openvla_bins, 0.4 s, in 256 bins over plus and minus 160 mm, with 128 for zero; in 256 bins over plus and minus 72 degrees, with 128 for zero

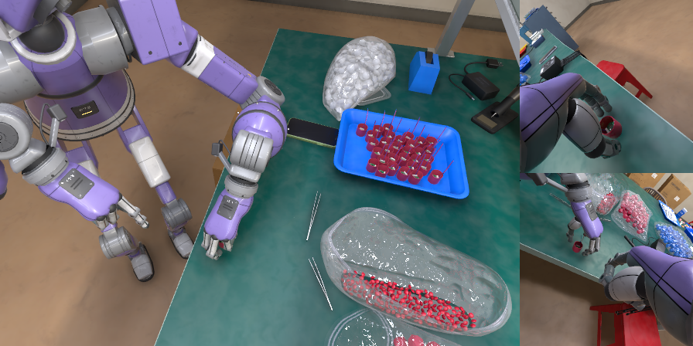R -275 80 622, -10 56 82, 91 38 -15, 0, tips 33 78 95, 29 110 122, 5 40 64, -10 38 59. L -80 143 742, -1 60 80, 48 -70 53, 47, tips 15 -16 124, 24 -78 125, 7 -78 125, -10 -40 66. Camera 1453, 1 -61 -80

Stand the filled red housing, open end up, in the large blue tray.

128 128 128 128 128 128 0 128 128 128 128 128 128 128 128 128 128 128 128 128 128 129 128 128 128 97 128 124 128 128 132 128 128 132 128 128 128 128
